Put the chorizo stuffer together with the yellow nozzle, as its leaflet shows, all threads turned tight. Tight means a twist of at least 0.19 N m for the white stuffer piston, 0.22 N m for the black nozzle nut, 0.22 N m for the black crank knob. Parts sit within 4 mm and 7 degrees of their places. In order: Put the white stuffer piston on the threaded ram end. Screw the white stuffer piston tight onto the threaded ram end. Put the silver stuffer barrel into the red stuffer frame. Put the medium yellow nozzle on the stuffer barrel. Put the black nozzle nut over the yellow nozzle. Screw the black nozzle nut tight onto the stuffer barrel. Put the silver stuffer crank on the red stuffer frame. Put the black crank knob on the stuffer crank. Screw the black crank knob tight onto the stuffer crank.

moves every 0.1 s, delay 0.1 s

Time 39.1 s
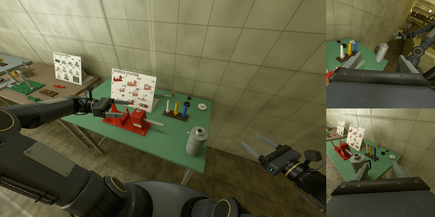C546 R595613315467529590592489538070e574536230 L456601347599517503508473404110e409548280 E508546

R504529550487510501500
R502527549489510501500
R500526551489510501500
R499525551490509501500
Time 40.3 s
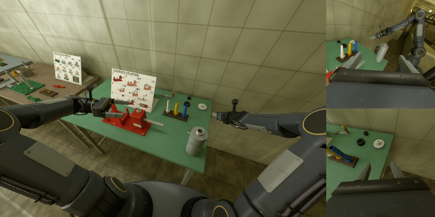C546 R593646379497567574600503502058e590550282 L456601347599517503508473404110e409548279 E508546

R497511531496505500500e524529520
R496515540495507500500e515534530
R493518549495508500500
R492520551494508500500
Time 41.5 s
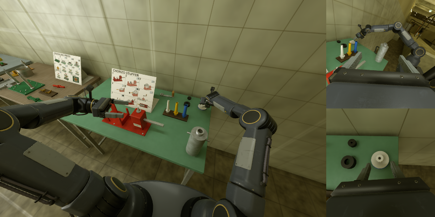C546 R588665422514580559597500477058e590588315 L456601346599517503508473404110e409548279 E508546

R500500500
hold
hold
hold
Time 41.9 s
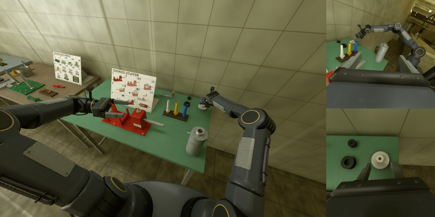C546 R588666422514580558597500477058e590589316 L456601346599517503508473404110e409548279 E508546

hold
hold
R500498498
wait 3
R501508505
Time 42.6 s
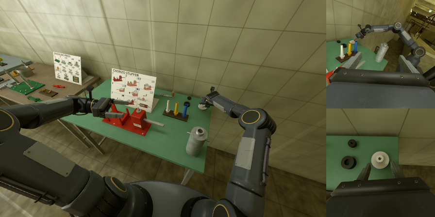C546 R588665422514580559597500477058e590589316 L456601346599517503508473404110e409548279 E508546

R502517511
R503523514
R503523515
R502518512
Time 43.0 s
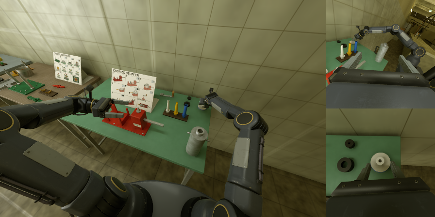C546 R588672426513580558597500477058e589597319 L456601346599517503508473404110e409548279 E508546

R501512508
R501506504
hold
R500500500
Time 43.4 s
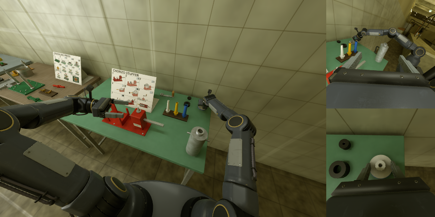C546 R589678431514580558597500477058e586605322 L456601346599517503508473404110e409548279 E508546

hold
hold
hold
R501499499500500500460 L500499499500500500490
R501499499500500500460
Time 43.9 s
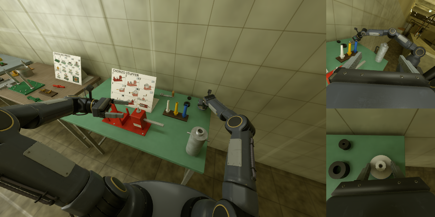C546 R589678431514580558597500477058e586606322 L456601346599517503508473404110e409548279 E508546

R500500498500500500460
hold
hold
R501499499501500500460
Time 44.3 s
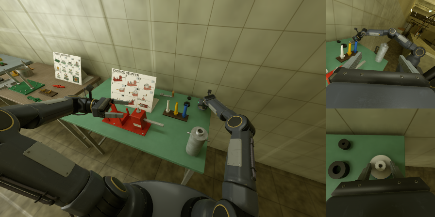C546 R589678431514580558597500477047e586606322 L456601346599517503508473404110e409548279 E508546

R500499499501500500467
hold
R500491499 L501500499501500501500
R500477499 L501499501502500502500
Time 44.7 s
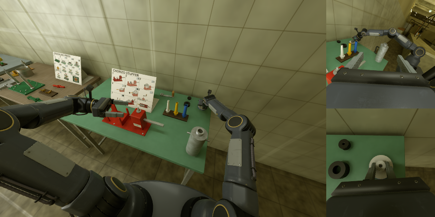C546 R589678431514580559597500477027e586606322 L456601346599517503508473404100e409548279 E508546

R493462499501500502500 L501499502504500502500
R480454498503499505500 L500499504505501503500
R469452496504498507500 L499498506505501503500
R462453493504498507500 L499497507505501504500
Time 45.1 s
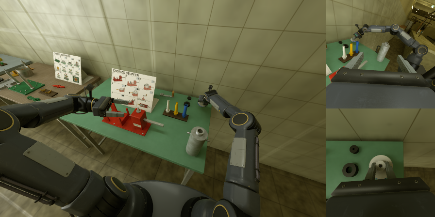C546 R585665431511579560597504478027e587597320 L456601348598520503508478403100e410548279 E508546

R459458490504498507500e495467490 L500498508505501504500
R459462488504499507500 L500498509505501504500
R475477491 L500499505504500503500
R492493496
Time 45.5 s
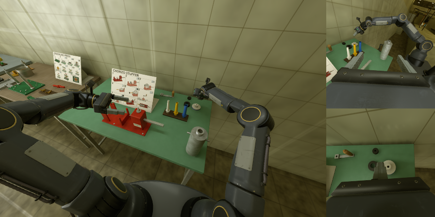C546 R568647427501576566597515481000e586582315 L456600352597525503507486401100e409549281 E508546

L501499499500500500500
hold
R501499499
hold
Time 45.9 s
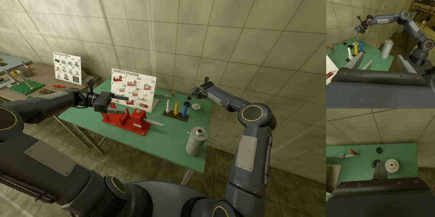C546 R566645427501575566597516481000e585581315 L456600352597526504507487401100e410549281 E508546

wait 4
R505513497497498497540
R511527494494496494540
R515536492493495492540
R515534491494495493540
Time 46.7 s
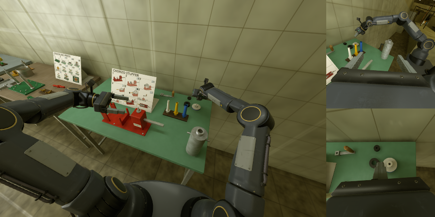C546 R568651426502578562598511483000e586584316 L456600352597526504507487401100e410549281 E508546

R513529490495496495540
R510521492496497496539
R505511495
R502504497499500499500
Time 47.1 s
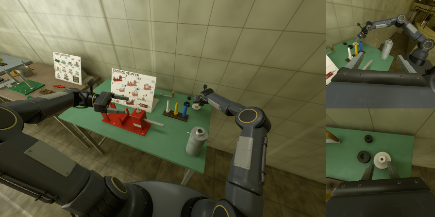C546 R573663423505583556599501489048e587589317 L456600352597526504507487401100e409549281 E508546

R501500498
R501500499
R501500499
hold
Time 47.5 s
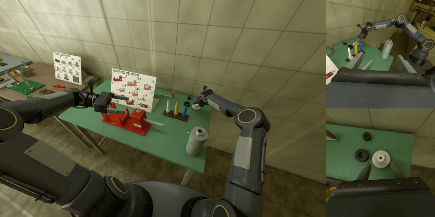C546 R574665422506583555599500489058e587589318 L456600352597526504507487401100e410549281 E508546

hold
R501508505500499499500
R502518511
R502524514
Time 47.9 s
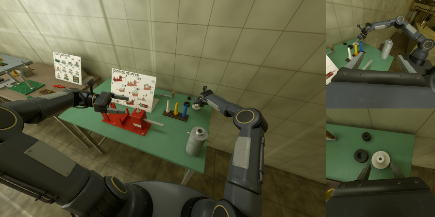C546 R574668424506583555599499489058e587591318 L456600352597526504507487401100e410549281 E508546

R502522515
R502518512
R501513508
R501506503
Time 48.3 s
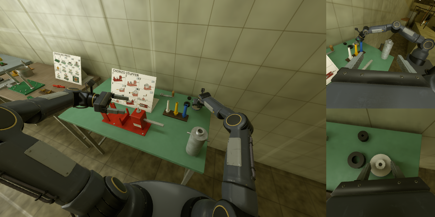C546 R575677430506583555599500489058e583603323 L456600352597526504507487401100e410549281 E508546

R500502501500500500500
R501500500
R500501500
hold
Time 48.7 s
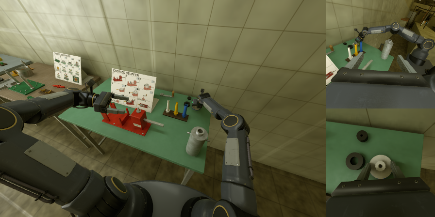C546 R575678431506583555599499490058e581606324 L456600352597526504507487401100e410549281 E508546

hold
hold
R500499498500500500460
R500499498500500500460
R501499499500500500460
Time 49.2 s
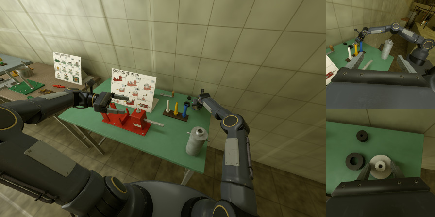C546 R575678431506583555599499490057e581607324 L456600352597526504507487401100e410549281 E508546

R501499499500500500460
R500499499500500500465
hold
R500491498 L501500499501500501500
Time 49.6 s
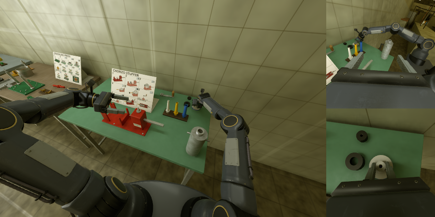C546 R575678431506583555599499489027e581607324 L456600352597526504507487401100e410549281 E508546

R500477498 L502502501
R498461499501498501500 L503504501502501502500
R494450499500495502500 L503505502502501502500
R488445498500491503500 L503505503502501502500
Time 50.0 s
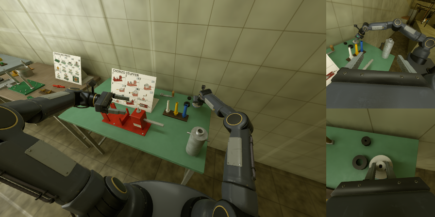C546 R575667431505583555600500492027e582602323 L456602353596528503507489401100e409549281 E508546

R479446496500487504500 L503505504502501503500
R469450492500483505500 L503506504502501503500
R460455488501480506500 L503506504503501503500
R455462483502479507500 L504507505503501503500
